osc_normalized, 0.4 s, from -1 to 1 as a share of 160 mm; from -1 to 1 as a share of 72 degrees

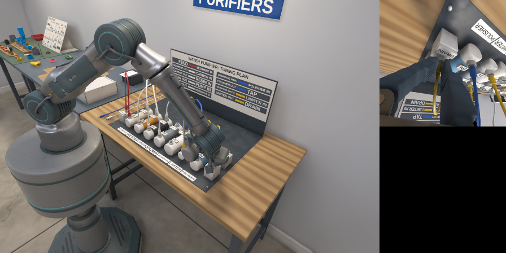R 526 -364 84, 42 34 -84, -53 85 8, 11. Base. Camera 56 -875 727, 46 68 -57, 84 -54 4

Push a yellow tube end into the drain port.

[0.000, 0.000, 0.000, 0.000, 0.000, 0.000, 1.00, 0.000, 0.000, 0.000]
